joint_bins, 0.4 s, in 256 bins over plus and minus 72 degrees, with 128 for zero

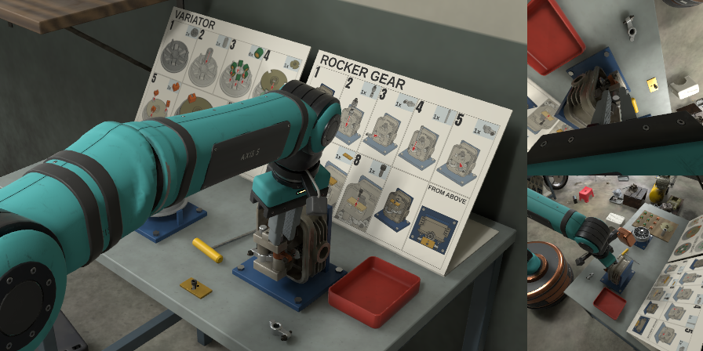R joints -9 8 95 11 72 -68, 736 150 123, 6 20 -98, -96 28 0, 16. Camera -2 -428 756, 67 56 -49, 64 -77 0

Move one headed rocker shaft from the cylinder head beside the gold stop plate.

128 128 128 128 128 128 0
